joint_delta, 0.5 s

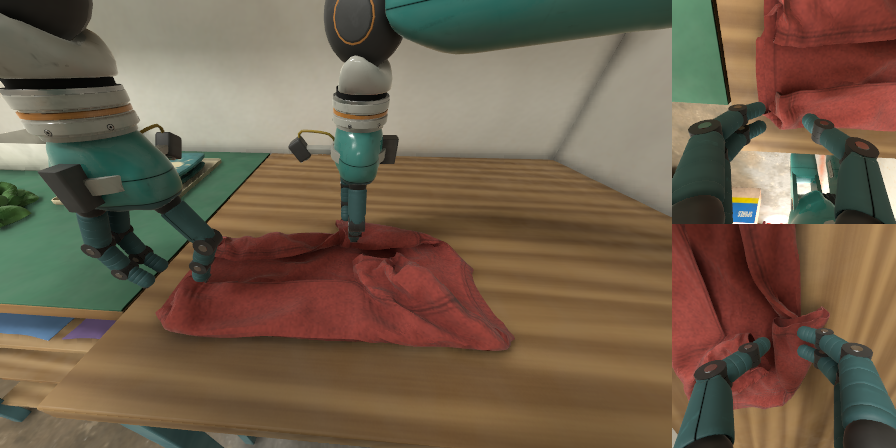R joints 83 26 -76 82 74 -82 69, 482 10 54, 10 0 -99, 99 8 10, 30, tips 0 -24 145, 12 23 147, -12 23 146. L joints 71 67 -74 125 -101 80 -14, 352 207 67, -1 1 -100, 4 -100 -1, 40, tips 0 29 145, 12 -28 146, -12 -28 146. Torso joints 483. Base. Head 6 36. Camera 195 9 255, 81 8 -58, 10 -100 0

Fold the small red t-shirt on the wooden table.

R473481487470477523508500t500500500i500500500m500500500 L500500500500500500500501t500501500i500500500m500500500
